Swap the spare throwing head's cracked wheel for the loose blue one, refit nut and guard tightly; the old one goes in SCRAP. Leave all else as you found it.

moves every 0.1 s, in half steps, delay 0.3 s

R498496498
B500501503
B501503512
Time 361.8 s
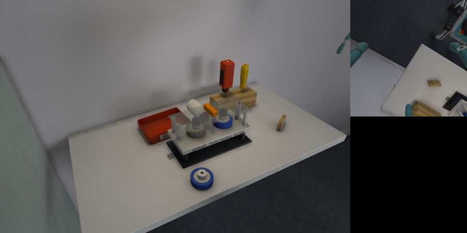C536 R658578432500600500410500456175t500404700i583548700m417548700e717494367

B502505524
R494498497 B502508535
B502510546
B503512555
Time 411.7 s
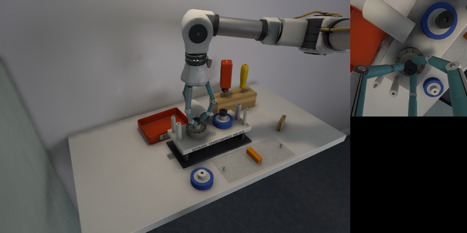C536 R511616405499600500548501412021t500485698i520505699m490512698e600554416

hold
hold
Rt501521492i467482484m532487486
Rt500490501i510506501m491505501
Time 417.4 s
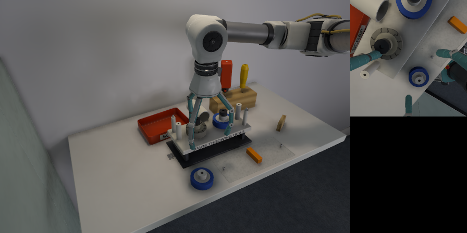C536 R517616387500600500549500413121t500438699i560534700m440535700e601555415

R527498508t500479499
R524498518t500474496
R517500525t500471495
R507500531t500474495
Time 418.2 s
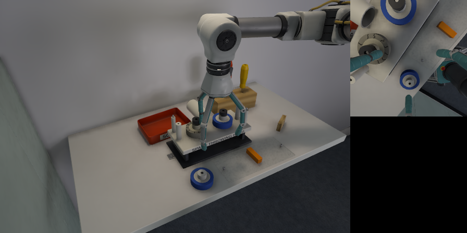C536 R525616389501600500548500412125t500431701i560534700m440535700e609546416

R481494505t500515503
R480494499t500516504
R477496494t500511503
R477498489t500505501
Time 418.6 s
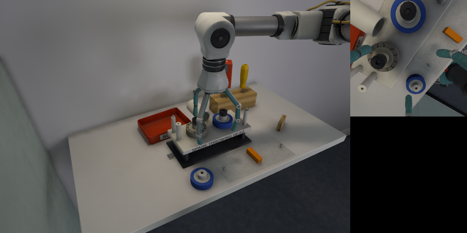C536 R522616394500600500548500412134t500419697i560534700m440535700e607548416

R482498483t500506501
R487498478t500507501
R492496474t500509501
R500496472t500510500
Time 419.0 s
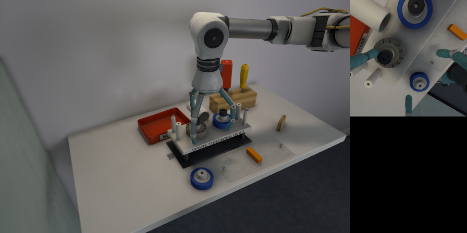C536 R518616393500600500548500412127t500429699i560534700m440535700e603553416

R506496471t500510500
R514496474t500511500
R521496479
R526498486t500505501
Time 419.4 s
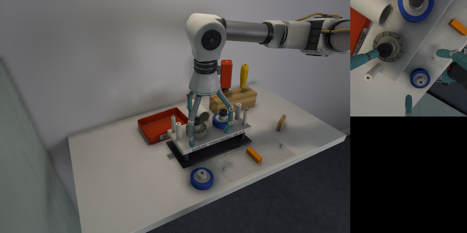C536 R516616389500600500548500412125t500431699i560534700m440535700e600555415

R527498494t500495501
R528498502t500485500
R527498510t500478498
R524498518t500472496
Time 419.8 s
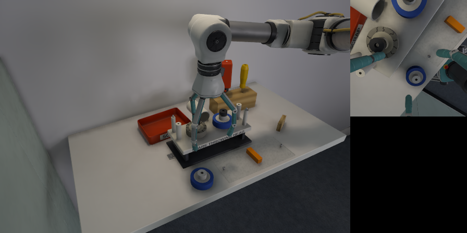C536 R519616386500600500549500413120t500439700i560534700m440535700e603553415

R517498525t500472495
R505500531
R501498536t500476495
R490500537t500477495
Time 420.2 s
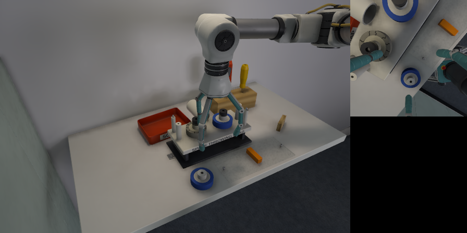C536 R524615386500600500549500413124t500434701i560534700m440535700e607549416

R479498529t500478495
R478498515t500501499e490518499
R481494505t500514503e486524496
R480494499t500516503
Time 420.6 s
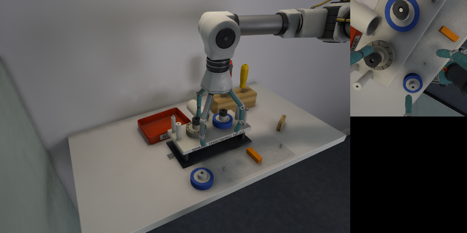C536 R523616393500600500547500412138t500412696i560534700m440535700e608547416

R479496495t500512502
hold
Rt500505501
Rt500507502
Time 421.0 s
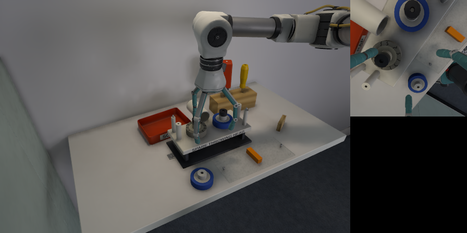C536 R519615393500600500548500412128t500427699i560534700m440535700e605552416

Rt500508502
Rt500509502
Rt500509501
R499498492t500508500
R494500485t500507498
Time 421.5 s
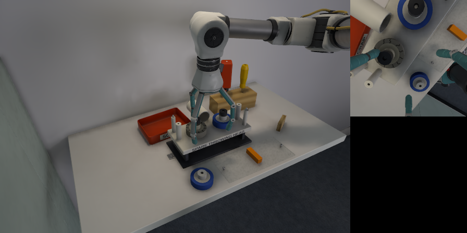C536 R518615394500600501548501412126t500431701i560534700m440535700e604553415

R491500480t500506498
R490498474t500506498
R494496471t500506500
R500496470t500507502
R510496473t500507504
